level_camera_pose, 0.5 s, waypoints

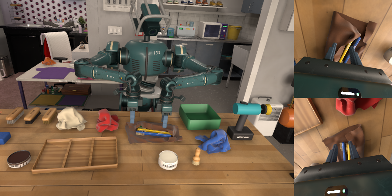R -43 520 857, -1 100 0, -2 0 100, 34. L 118 549 883, 0 100 0, 3 0 -100, 41. Base. Camera 604, 2 43 90, 100 -6 0
R489630464499600500498500600034 L530637471500600500503500400041 B500500500

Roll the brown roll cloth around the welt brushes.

L530644470501600500503500400038
